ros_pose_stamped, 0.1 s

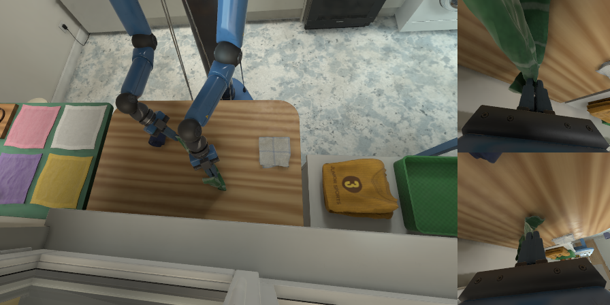R 500 -68 254, 26 57 -78, -91 41 0, 2. L 650 109 255, 43 21 -88, -43 90 1, 8. Base. Camera 812 276 1028, -31 -14 -94, -8 99 -12
right_pose: {position: {x: 0.5001, y: -0.0682, z: 0.2539}, orientation: {x: -0.513, y: 0.792, z: 0.180, w: 0.277}}
right_gripper: {position: 0.0018}
left_pose: {position: {x: 0.6497, y: 0.1089, z: 0.2549}, orientation: {x: -0.212, y: 0.946, z: 0.058, w: 0.239}}
left_gripper: {position: 0.0077}
base: {forward: 0.0000, left: 0.0000, turn_left: 0.000}

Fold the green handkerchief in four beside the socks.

right_pose: {position: {x: 0.5037, y: -0.0760, z: 0.2397}, orientation: {x: -0.521, y: 0.790, z: 0.178, w: 0.269}}
right_gripper: {position: 0.0047}
left_pose: {position: {x: 0.6566, y: 0.0987, z: 0.2297}, orientation: {x: -0.213, y: 0.948, z: 0.054, w: 0.230}}
left_gripper: {position: 0.0049}
base: {forward: 0.0001, left: 0.0002, turn_left: 0.000}
